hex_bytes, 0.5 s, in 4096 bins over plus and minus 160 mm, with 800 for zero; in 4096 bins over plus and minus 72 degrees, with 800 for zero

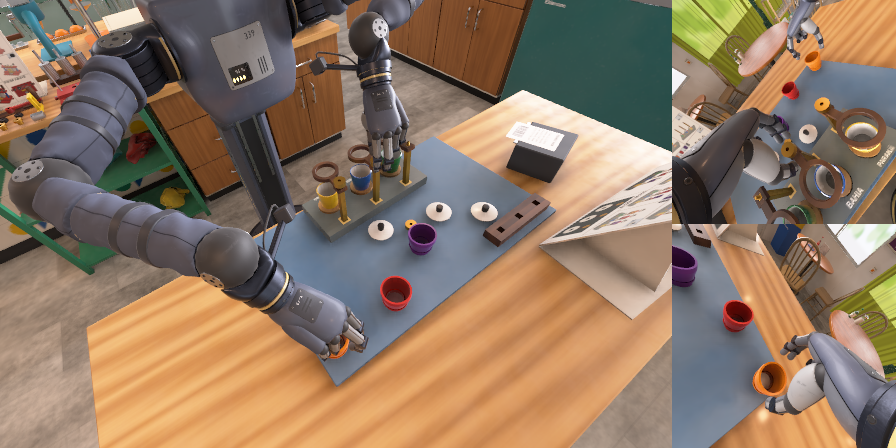R -60 496 175, 0 100 0, 93 0 -37, 71, tips 15 4 124, 24 90 126, 6 90 125, -10 41 66, -21 39 60. L 42 423 510, -1 100 0, -21 -1 98, 37, tips 15 -21 125, 24 -72 125, 6 -73 126, -10 -40 62, -21 -40 56. Base. Camera 589, -8 78 62, 99 10 0

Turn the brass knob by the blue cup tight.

8008008008008008004398008008008008008008008008008008008008008008008087F77F68018091789BC800800800800800800800800800801806825806802815800800800
